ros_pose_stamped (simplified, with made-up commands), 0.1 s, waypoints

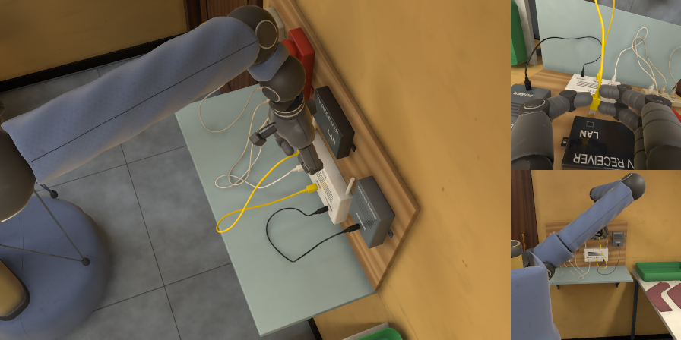R 450 -834 275, 18 -8 -98, 37 93 -1, 8, tips 0 -16 159, 15 13 160, -15 14 161. Base. Camera -101 -1177 1238, 41 34 -85, 64 -77 0
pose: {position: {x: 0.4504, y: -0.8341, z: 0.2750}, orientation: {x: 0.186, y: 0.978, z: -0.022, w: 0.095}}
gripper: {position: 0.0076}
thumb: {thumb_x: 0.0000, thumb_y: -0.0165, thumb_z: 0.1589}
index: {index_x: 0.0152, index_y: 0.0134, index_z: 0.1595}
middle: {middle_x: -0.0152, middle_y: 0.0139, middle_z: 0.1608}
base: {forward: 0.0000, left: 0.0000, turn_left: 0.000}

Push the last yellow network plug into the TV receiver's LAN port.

pose: {position: {x: 0.4601, y: -0.8379, z: 0.2753}, orientation: {x: 0.174, y: 0.980, z: -0.017, w: 0.098}}
gripper: {position: 0.0000}
thumb: {thumb_x: 0.0000, thumb_y: -0.0110, thumb_z: 0.1564}
index: {index_x: 0.0152, index_y: 0.0101, index_z: 0.1576}
middle: {middle_x: -0.0152, middle_y: 0.0079, middle_z: 0.1588}
base: {forward: 0.0000, left: 0.0000, turn_left: 0.001}
